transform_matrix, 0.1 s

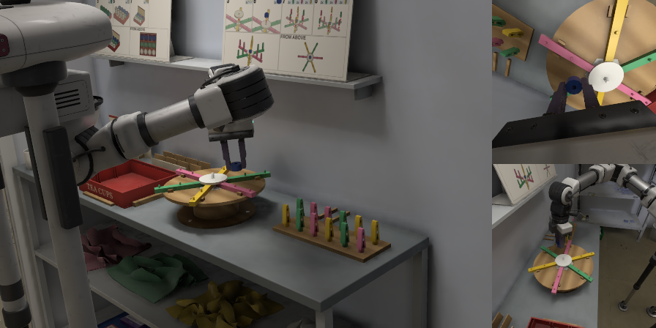R 689 29 140, 8 0 -100, -67 74 -5, 28. Base. Camera -351 -1126 642, 65 70 -31, 71 -70 -7
matrix: -0.735 -0.673 0.079 0.689 -0.676 0.737 -0.001 0.029 -0.058 -0.054 -0.997 0.140; gripper: 0.028
base: 0.000 0.000 0.000

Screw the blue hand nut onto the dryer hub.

matrix: -0.681 -0.732 0.016 0.667 -0.732 0.682 0.003 0.075 -0.013 -0.010 -1.000 0.140; gripper: 0.000
